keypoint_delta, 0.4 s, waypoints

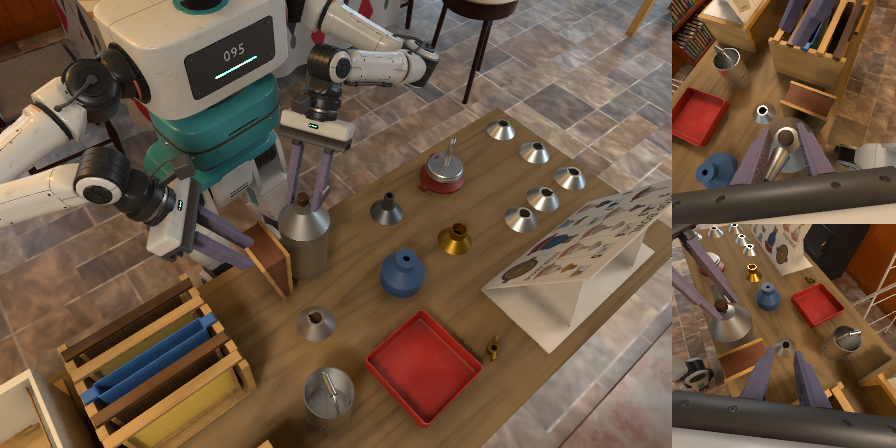R -139 687 435, 62 79 4, 7 0 -100, 32. L -44 722 577, -18 84 -51, -94 1 34, 41. Base. Camera 958, 2 81 59, 100 -3 0

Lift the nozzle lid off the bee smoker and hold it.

R500500500500500500500500500 L500500500538499487462500514 B500500500
